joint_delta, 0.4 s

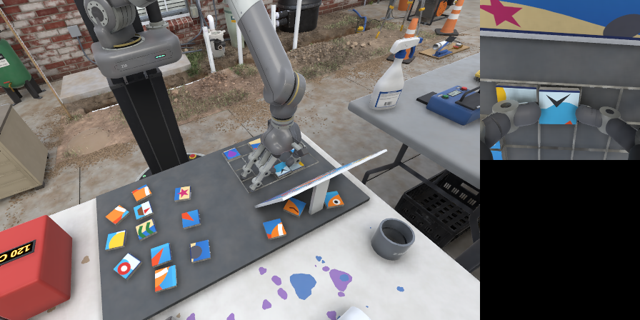R joints -44 67 -29 78 26 53 80, 640 274 28, 0 0 -100, -4 -100 0, 39, tips 0 -34 158, 30 119 162, 0 28 161, -30 115 164. Torso joints 812. Base. Camera 1075 -62 590, -66 30 -69, 48 87 -8

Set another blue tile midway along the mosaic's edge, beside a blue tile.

R502501499498501502503485t500502499i500500500m500497499r500500500 B500500500
